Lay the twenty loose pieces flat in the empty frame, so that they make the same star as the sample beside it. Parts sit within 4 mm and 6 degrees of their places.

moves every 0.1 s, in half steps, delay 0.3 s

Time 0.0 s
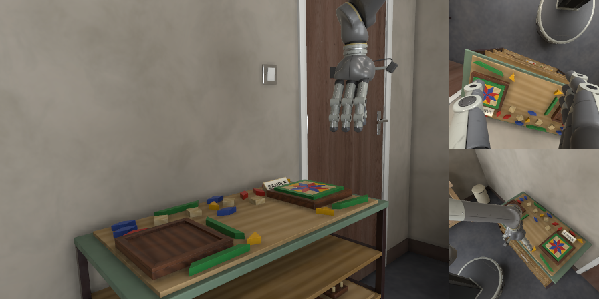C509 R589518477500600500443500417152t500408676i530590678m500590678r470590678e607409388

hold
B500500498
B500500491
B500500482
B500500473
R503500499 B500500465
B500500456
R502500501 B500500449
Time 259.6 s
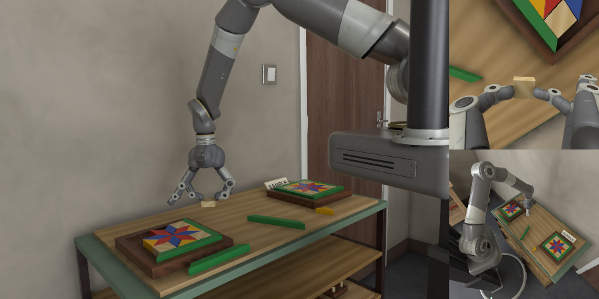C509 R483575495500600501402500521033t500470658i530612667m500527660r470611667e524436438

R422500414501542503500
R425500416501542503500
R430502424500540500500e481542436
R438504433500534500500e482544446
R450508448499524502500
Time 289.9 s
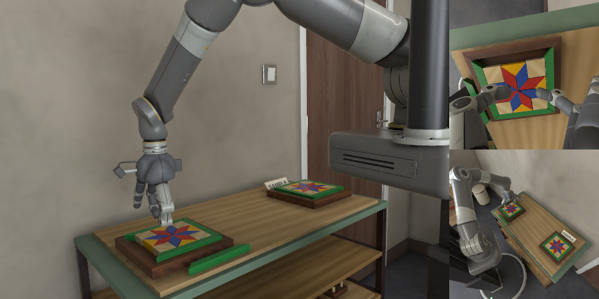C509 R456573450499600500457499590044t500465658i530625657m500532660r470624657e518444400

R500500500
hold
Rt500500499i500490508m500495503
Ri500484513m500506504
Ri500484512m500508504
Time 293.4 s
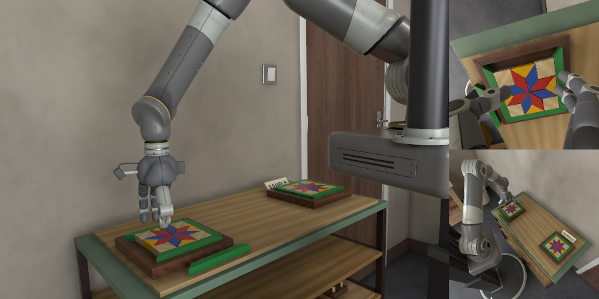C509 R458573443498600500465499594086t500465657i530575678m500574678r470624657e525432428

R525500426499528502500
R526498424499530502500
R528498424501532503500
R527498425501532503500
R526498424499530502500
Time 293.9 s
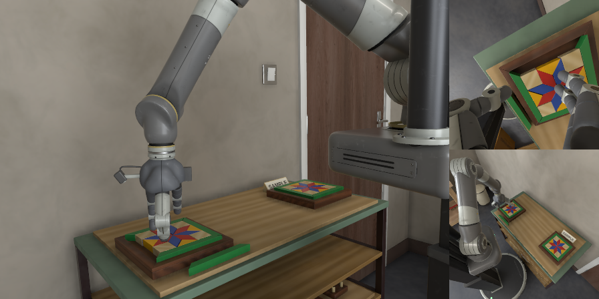C509 R464573427496600500488500599086t500465657i530575678m500574678r470624657e528428416

R523500432499526502500
R521500440502524501500
R518502448500520500500
R516504456499516502500e511500474
R511508467499512502500e506502483
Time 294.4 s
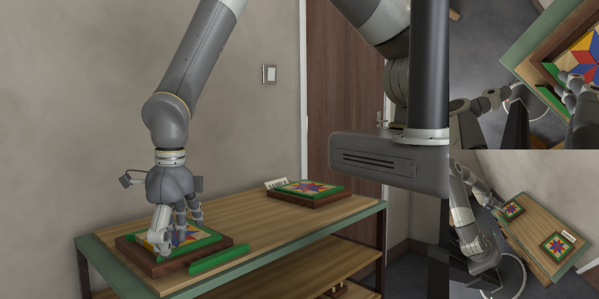C509 R471573406494600501517500598086t500465657i530575678m500574678r470624657e533424401

R509508475e501504487
R504506486e498504492
R502502497e499502497
hold
hold
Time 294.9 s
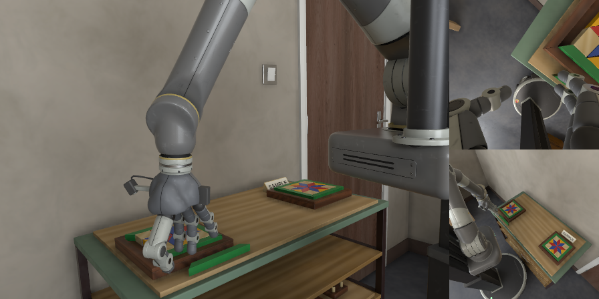C509 R474574395493600502531500595086t500465657i530575678m500574678r470624657e536424392

R500500500
hold
R500500500
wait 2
R500514500
R500530500
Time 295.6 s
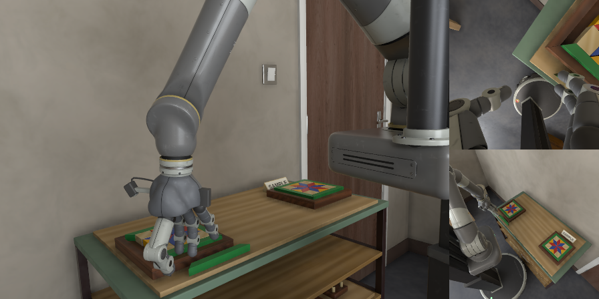C509 R475575394493600502531500595086t500465657i530575678m500574678r470624657e536425392

R500540500
R500542500
R502538501502500501500
R502528501
R508516510500500500500
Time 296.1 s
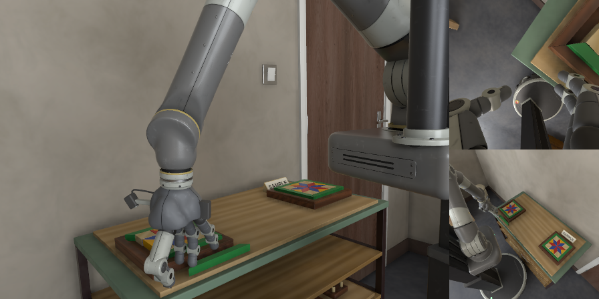C509 R474581394494600502530500595086t500465657i530575678m500574678r470624657e532428392

R517506522
R525500527
R529498525
R529498525
R530500528
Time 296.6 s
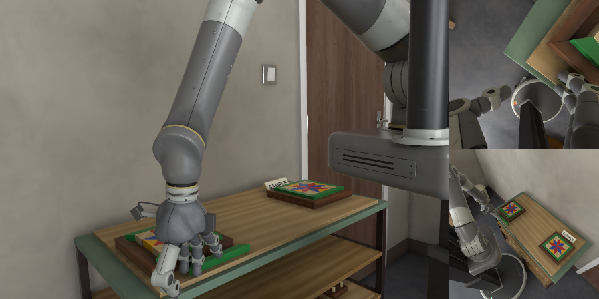C509 R477587398494600502530500595086t500465657i530575678m500574678r470624657e529432392

R530500528
R530500523
R530500523m500501500
R532500524i500499500
R531498526
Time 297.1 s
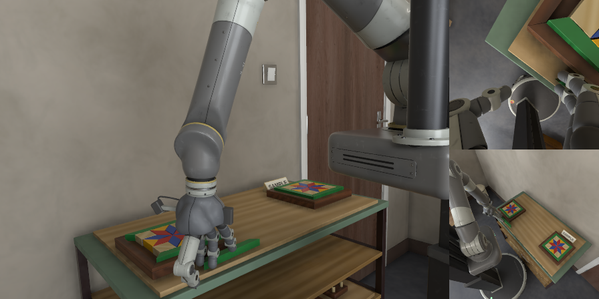C509 R485587405493600502530500595086t500465657i530575678m500574678r470624657e530428398

R529498525
R529500522
R528500520i500501500
R519500514
Ri500502500
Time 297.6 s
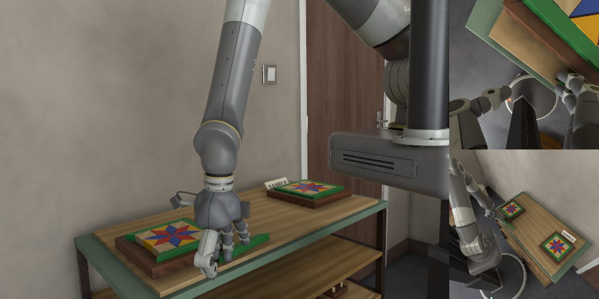C509 R493587411493600502530500595086t500465657i530574678m500575678r470624657e532425404

hold
hold
Ri500499500
Ri500499500
hold
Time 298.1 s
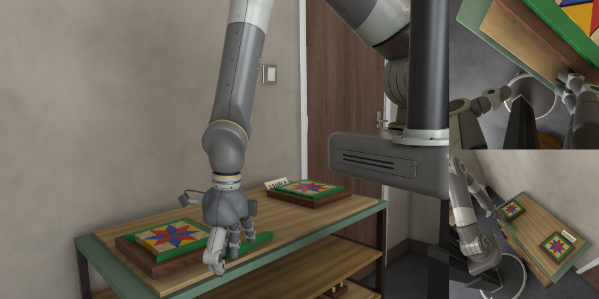C509 R497587414494600502530500595086t500465657i530575678m500575678r470624657e532424407

hold
R514500500
R526500500
R532498501
R534498502
R534500502
R535500505
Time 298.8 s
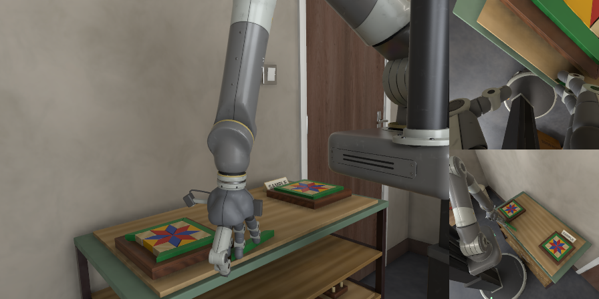C509 R500587414493600502530500595086t500465657i530575678m500575678r470624657e533423407

R532500508
R531500510
R531500510
R532500513
R529500513
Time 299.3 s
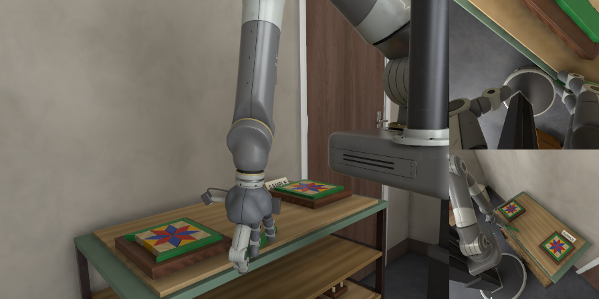C509 R509587415493600502530500595086t500465657i530574678m500575678r470624657e535421410

R524498510i500501500m500499500
R512488503
R503476499i500502499
R499464497i500501500
R499458497i500499500
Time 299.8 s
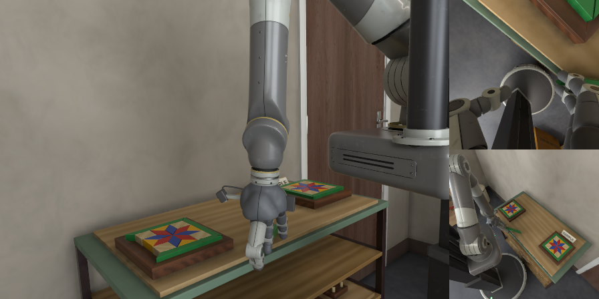C509 R517586418494600502530500595086t500465657i530574678m500575678r470624657e536420414

R500460500i500499500
R500466500
R500482500
hold
R499500502
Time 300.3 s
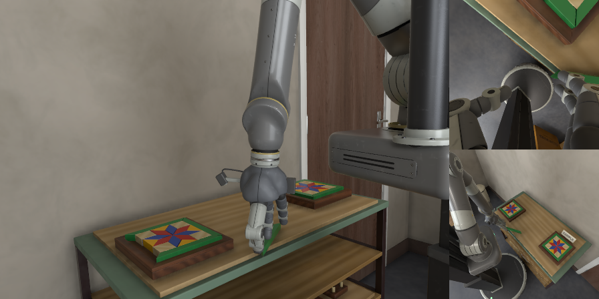C509 R517576417493600502531500595086t500465657i530575678m500574678r470624657e546412412

hold
hold
hold
R503496511500508500500t500498502i500550479m500491500
R505494522500518500500t500502500m500488500
R506496528498528499500m500488500
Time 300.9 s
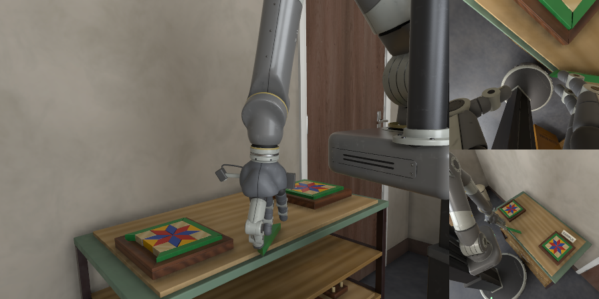C509 R517575418494600502530500595086t500465657i530574678m500574678r470624657e548411411

R508498533498540499500m500488500
R508500540499550497500t500502500m500488500
R510500544499558497500t500500503m500488500
R513500548498562499500t500492510m500488497e497502517
R512500552498564499500t500489511m500488491e495502520
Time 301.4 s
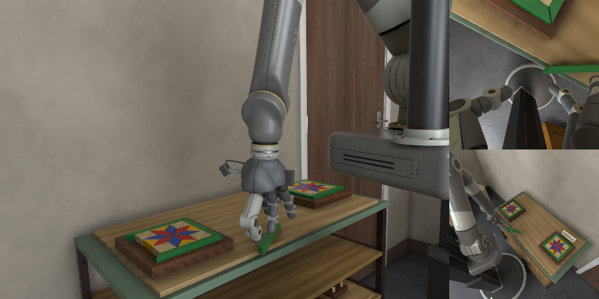C509 R518574423495600503550500586070t500466658i530623658m500560678r470624657e549410413

R512500552498566499500m500487485e492504516
R511502551498566499500m500488486e492506516
R511502551498564499500m500489491e492506516
R513500551498564499500m500490496e491506515
R513502548498560499500e491506515
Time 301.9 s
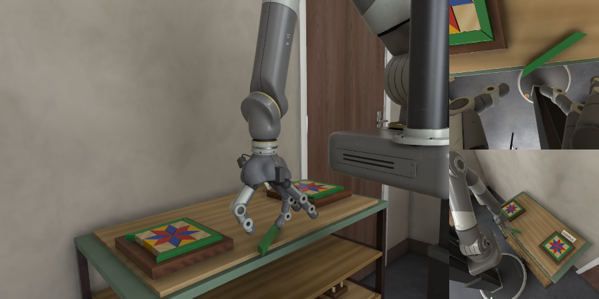C509 R522574438498600503593501537057t500457668i530624657m500537666r470624657e547411418

R512504545498556499500m500495499
R508506540498550499500m500495500
R508508533499540502500t500505497m500497499
R508512526500526500500t500514492i500495504m500488495r500496504
R506514520500514500500t500510490i500501500m500498500r500501500
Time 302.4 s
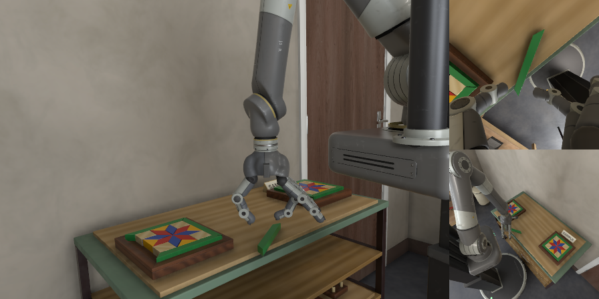C509 R525574450500600501599500484046t500457669i530624657m500526660r470624657e545413422

R503510511500506500500t500511493
Rt500507496
Rt500507498
Rt500505499
Rt500504498i500498501m500494498r500499501
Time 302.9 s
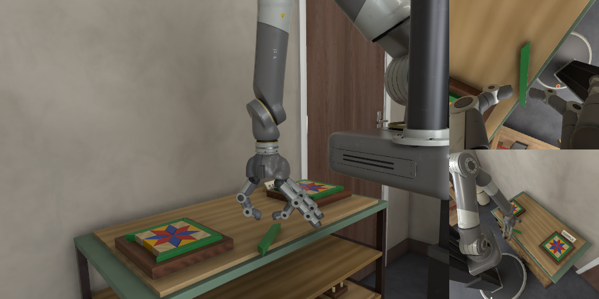C509 R526577457500600500592500461028t500468659i530624657m500520659r470624657e542415427

Rt500508496i500493506m500485493r500495504
Rt500501500i500501500m500498500r500499500
Rm500506503r500501499
R500502500t500498502
R500514500
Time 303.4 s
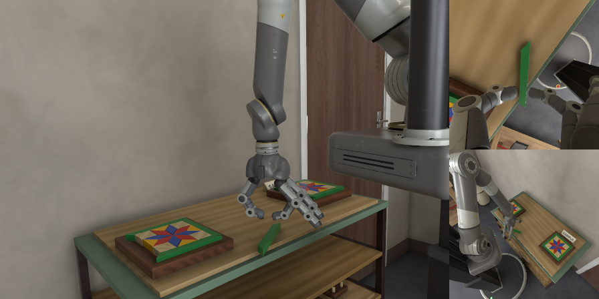C509 R526577457500600500592500461015t500476656i530622659m500515657r470623658e542415427

R499530502
R499538502m500501500
R502538501
R503532499
R500524500
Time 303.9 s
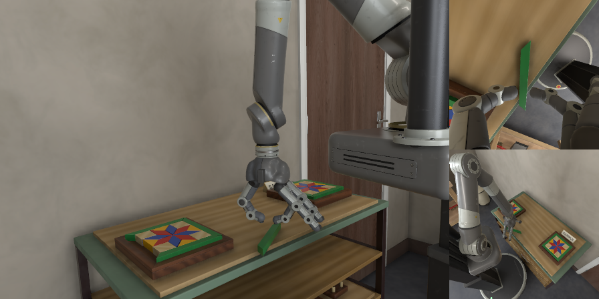C509 R526581457500600500592500461021t500476658i530624657m500521660r470624657e540418430

R500512500
hold
hold
hold
hold
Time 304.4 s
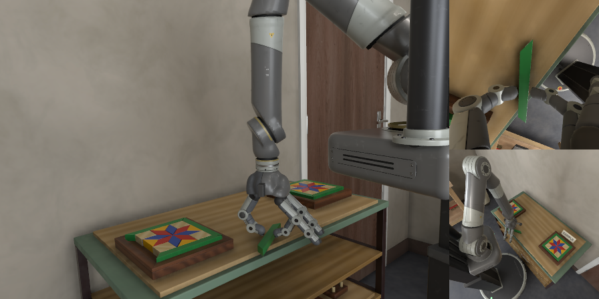C509 R526589457500600500592500461022t500476658i530624657m500521660r470624657e537423439

Rt500505500m500495500
R500500500
Rt500505500m500495500
Rt500504500m500495500
Rt500503500m500497500
Rt500499499i500499501m500498498r500499501
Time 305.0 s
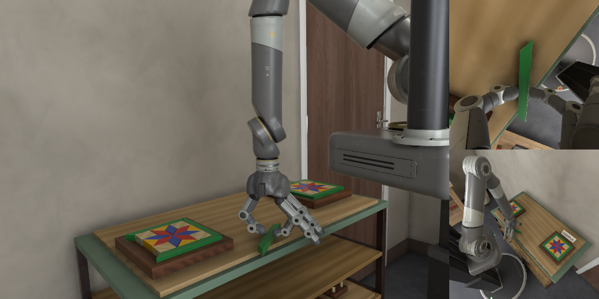C509 R526588457500600500592500461015t500479658i530624657m500518660r470624657e537423439

Rt500500499i500494505m500497498r500495505
Rt500502499i500493506m500496498r500493506
Ri500492506r500495504
Rt500502499i500492506r500497502
hold
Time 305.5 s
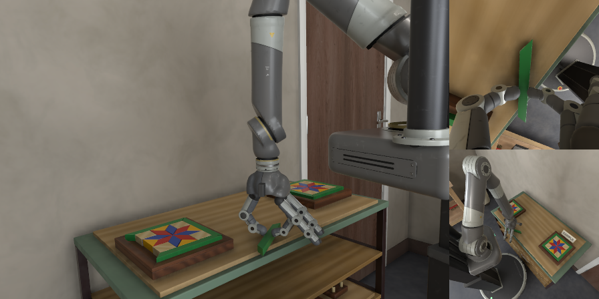C509 R526588457500600500592500461012t500480658i530623658m500515660r470623658e537423439

Ri500496503
R500488500i500497502r500504497
R500468500
R494448499
R486434496500498500500
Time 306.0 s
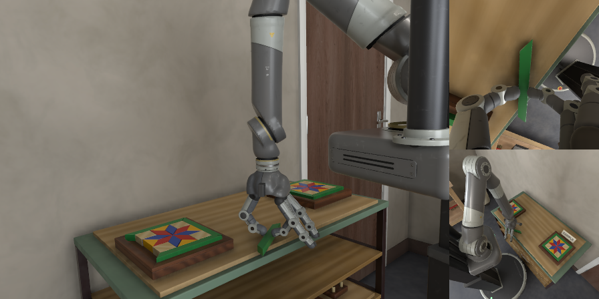C509 R526588457500600500592500461012t500480658i530612667m500516660r470612667e537423439

R474442493500480500500
R461468490500450500500
R452490489501428498500
R449498487501422498500
R450500486500422500500
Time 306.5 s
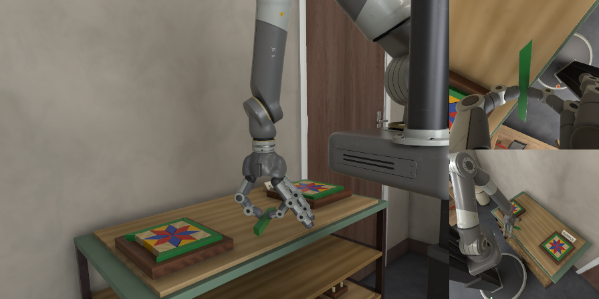C509 R523575456499600500595501467012t500480658i530611668m500515660r470615665e543415424

R452500489500422500500
R451500491500422500500
R451500488499422502500
R452498487499424502500
R452498487500424500500
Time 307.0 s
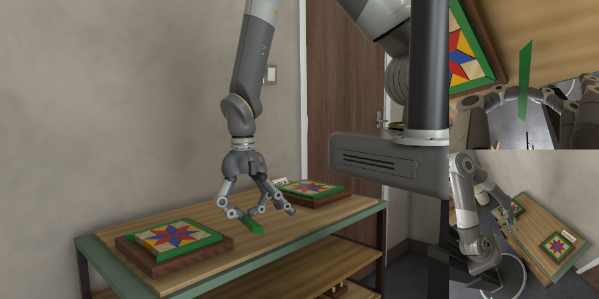C509 R509574453500600500592499539012t500480658i530611668m500515660r470615665e541416423

R451500488500422500500
R451500488499422502500
R451498488499424502500
R452498487500424500500
R452500487500422500500
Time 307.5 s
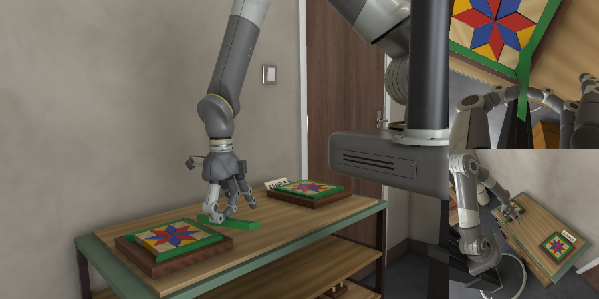C509 R496574450500600501540499592012t500480658i530611668m500515660r470615665e538418426

R451500488499422502500
R452500489501424503500
R452498489502424501500
R452500487500422500500
R451500488500422500500
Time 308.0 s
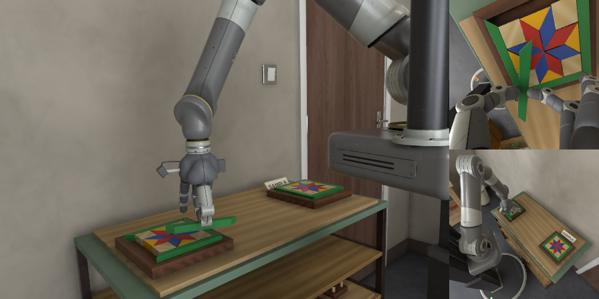C509 R482574446500600500466500594012t500480658i530611668m500515660r470615665e535422432

R451500491499422502500
R452498487499422502500
R454500488500424500500
R451500488502422501500
R451500488501422503500
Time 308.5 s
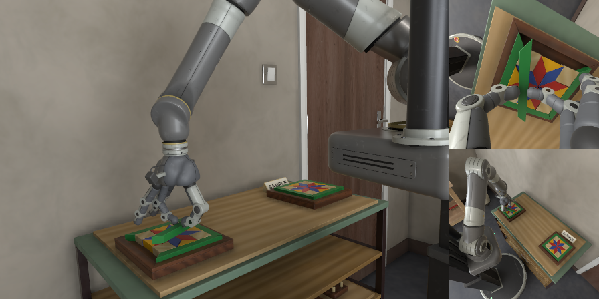C509 R468573443499600500410499545012t500480658i530611668m500515660r470615665e531428438

R452500489499424502500
R457500490500430500500
R463504491500440500500
R468508492500456500500
R469514493501474503500
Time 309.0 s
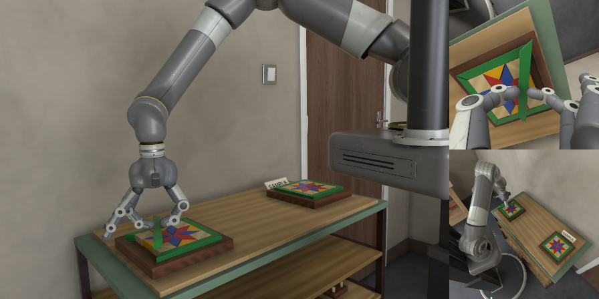C509 R455573440498600499404498471012t500480658i530611668m500515660r470615665e527436445

R478514494501488503500
R490508496
hold
R502498501500500500500
hold
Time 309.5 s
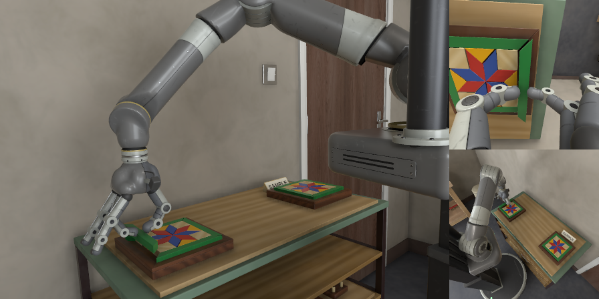C509 R446576438499600499421499439012t500480658i530611668m500515660r470615665e522443447

hold
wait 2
R500502500500498500500
R500506500
R501510503
R501510503
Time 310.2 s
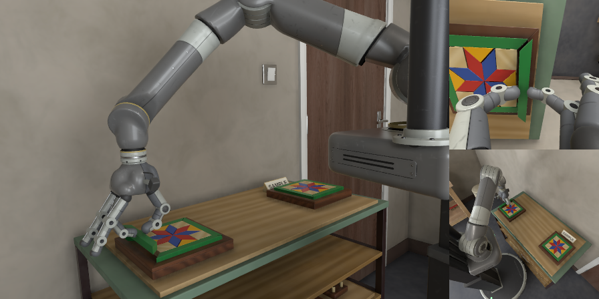C509 R446576438499600499421499439012t500480658i530611668m500515660r470615665e522444446

R500510500
R501510498t500503498m500497499
R502510501
R505506503
R507502507
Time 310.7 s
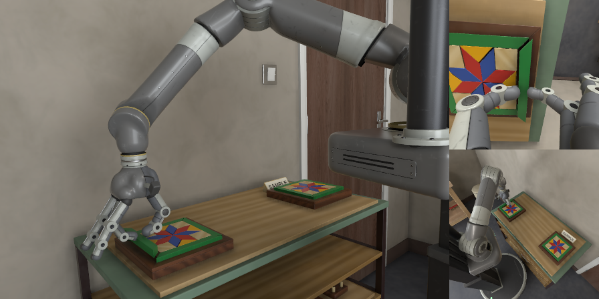C509 R446579438499600499422499438012t500480658i530611668m500515660r470615665e521445447

R506502506
R502508501
R501510498
R500508500
R500502500
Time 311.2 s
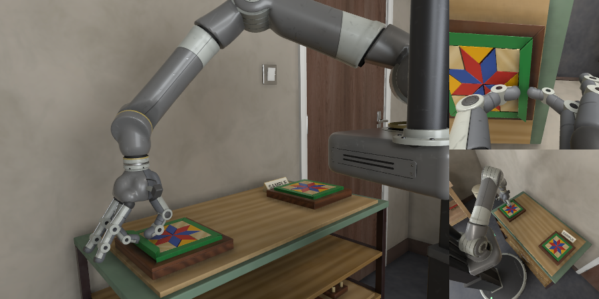C509 R447581439499600499422499438012t500481658i530611668m500516661r470615665e521446447

hold
hold
hold
hold
R500500500
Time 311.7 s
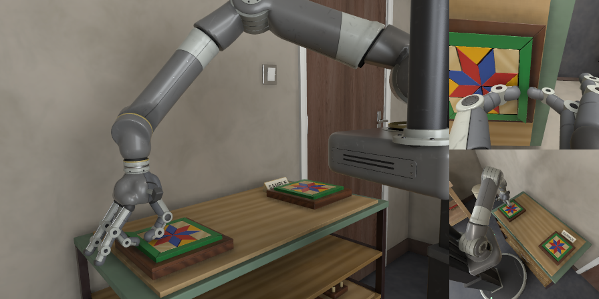C509 R447582439499600499422499438012t500481658i530611668m500516661r470615665e520447447

hold
hold
R501500498
R502500497
R502500497
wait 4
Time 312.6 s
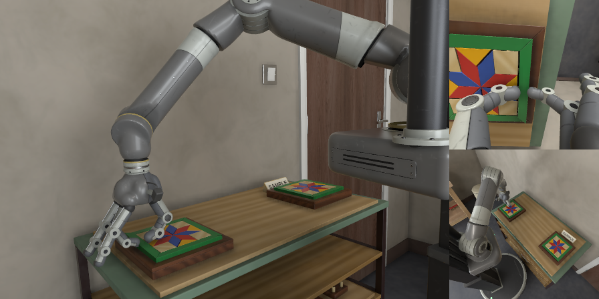C509 R447582438499600499422499438012t500481657i530611668m500516661r470615665e520447447

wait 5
R501488503
R500478500
R500472500
R500474500
R500484500
hold
Rt500502499m500496498
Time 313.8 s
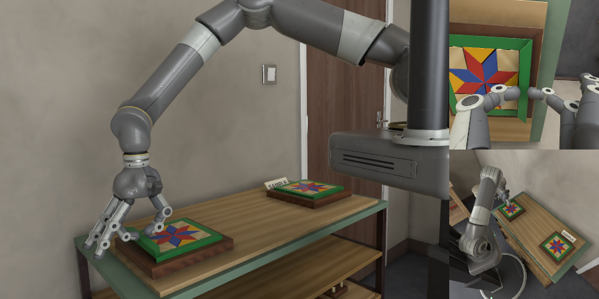C509 R447577438499600499422499438012t500481657i530611668m500516661r470615665e522443447

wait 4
R500502500498500499500
R496504500494500499500
R493508500493500500500
R496510502496502500500
R500510500
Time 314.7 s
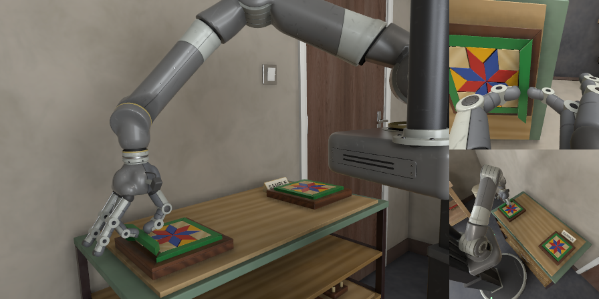C509 R447577438499600499422499438012t500481658i530611668m500516661r470615665e522444447

R501510498
R502510501
R503508502
R507504504
R509504505
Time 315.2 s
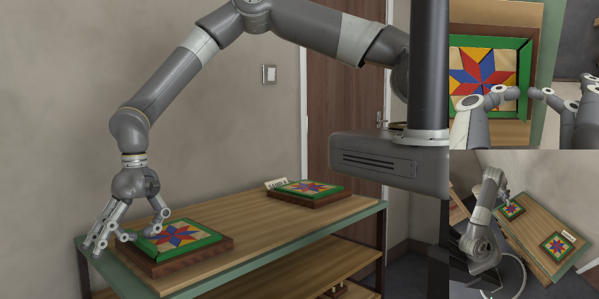C509 R446579438500600495421497439012t500481658i530611668m500516661r470615665e521447449

R504506505
R502508501
R500508500
hold
R498500499
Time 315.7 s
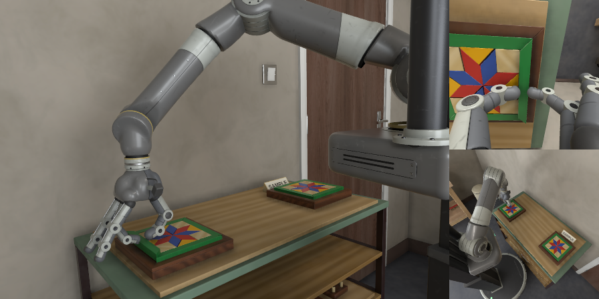C509 R447581439499600495421497439012t500481658i530611668m500516661r470615665e521447450

hold
hold
hold
hold
hold
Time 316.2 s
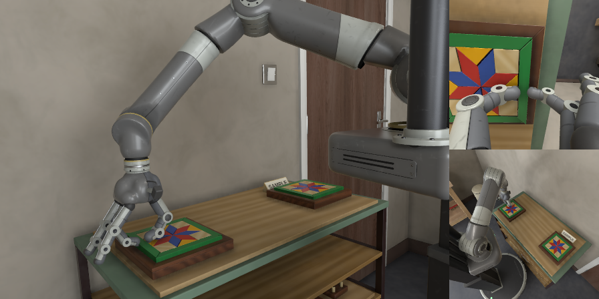C509 R447582439499600495421497439012t500481658i530611668m500516661r470615665e521448450

R500488500
R500478500
R502472501
R502474501
R500484500
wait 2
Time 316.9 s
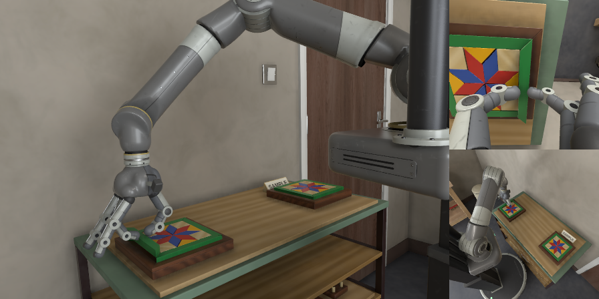C509 R447578439499600496421497439012t500481658i530611668m500516661r470615665e522445450

hold
Rt500501500m500495498
hold
hold
R498500499
R495504497497500501500
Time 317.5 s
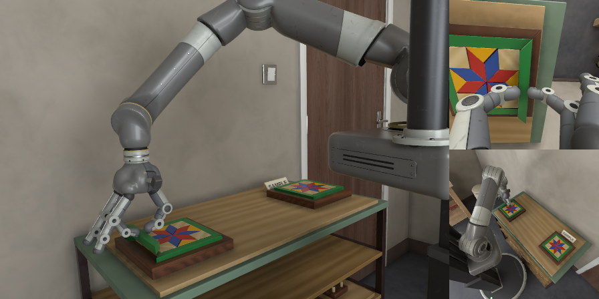C509 R447577439499600495421497439012t500481658i530611668m500516661r470615665e523444450

R493508496
R496508500497500501500
R498508499
R500510500
R502512501
